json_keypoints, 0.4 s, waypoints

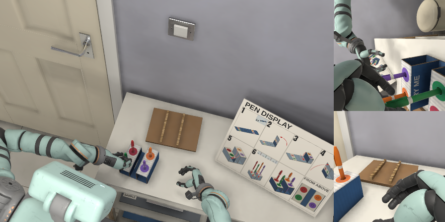R 427 -178 88, -9 70 -71, 99 13 0, 27, tips 12 19 105, 18 59 105, 3 59 105. L 407 27 128, 68 -15 -72, 20 98 -1, 14, tips 13 -20 105, 13 -57 105, 5 -37 61. Base. Camera -126 -296 1678, 44 15 -89, 38 -92 3
{"right": {"points": [437.8, -262.6, 173.3, 403.4, -181.5, 88.4, 450.4, -175.3, 88.5], "thumb": [12.5, 19.3, 104.7], "index": [17.6, 59.1, 105.2], "middle": [3.1, 59.4, 105.2]}, "left": {"points": [324.9, 45.0, 213.8, 410.2, 43.8, 127.6, 403.3, 10.3, 128.1], "thumb": [12.5, -20.3, 104.7], "index": [12.7, -57.2, 105.0], "middle": [5.3, -37.2, 61.0]}, "base": [0.0, 0.0, 0.000]}

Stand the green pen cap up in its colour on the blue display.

{"right": {"points": [437.6, -262.6, 173.4, 403.3, -181.4, 88.6, 450.2, -175.2, 88.7], "thumb": [12.5, 19.1, 104.8], "index": [17.8, 59.0, 105.8], "middle": [3.1, 58.8, 105.2]}, "left": {"points": [296.2, 79.6, 248.1, 381.6, 78.6, 162.0, 374.6, 44.7, 162.5], "thumb": [12.6, -20.1, 104.6], "index": [12.6, -57.3, 104.9], "middle": [5.3, -37.0, 62.0]}, "base": [0.0, -0.1, 0.000]}
